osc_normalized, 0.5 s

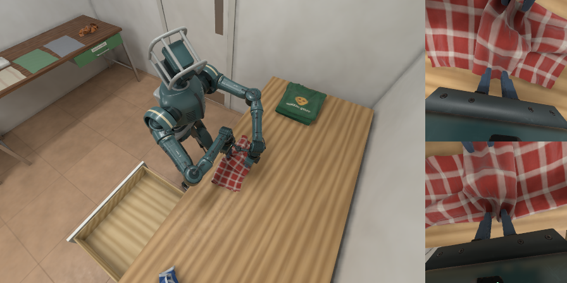R 360 -27 859, 14 1 -99, 3 -100 -1, 22. L 488 -25 858, -14 -1 -99, -3 100 0, 22. Base. Camera 646 -590 1902, -34 46 -82, 84 55 -4

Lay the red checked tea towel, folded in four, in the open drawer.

[-0.010, -0.010, 0.267, -0.001, 0.003, -0.014, 0.49, 0.009, 0.009, 0.265, -0.006, -0.005, 0.000, 0.46, 0.000, 0.000, 0.000]
